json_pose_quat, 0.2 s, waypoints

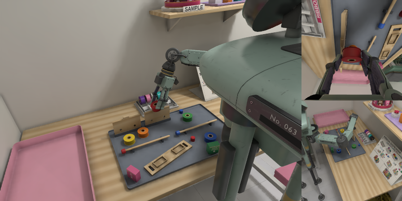R 652 143 155, -11 43 -90, -97 -23 1, 54. Base. Camera -148 392 668, 83 -23 -51, -30 -95 -7
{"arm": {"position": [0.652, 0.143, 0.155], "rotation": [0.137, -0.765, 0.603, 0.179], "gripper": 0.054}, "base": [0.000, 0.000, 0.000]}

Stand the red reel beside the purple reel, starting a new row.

{"arm": {"position": [0.675, 0.146, 0.163], "rotation": [0.087, -0.769, 0.623, 0.111], "gripper": 0.044}}
